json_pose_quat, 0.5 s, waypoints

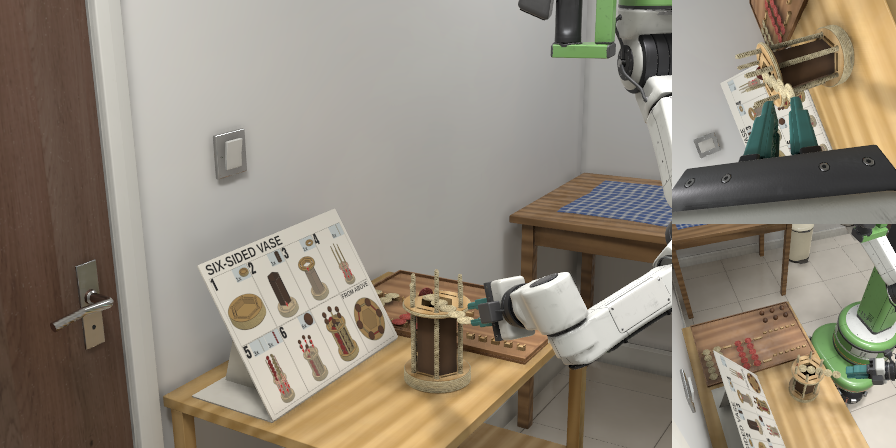R 520 406 187, 72 -57 -41, -31 26 -91, 17. Base. Camera 29 1780 774, 47 -84 -28, -88 -48 -3
{"arm": {"position": [0.520, 0.406, 0.187], "rotation": [0.238, -0.363, 0.756, -0.490], "gripper": 0.017}, "base": [0.000, 0.000, 0.000]}

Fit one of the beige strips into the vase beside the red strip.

{"arm": {"position": [0.525, 0.403, 0.164], "rotation": [0.296, -0.323, 0.666, -0.604]}}
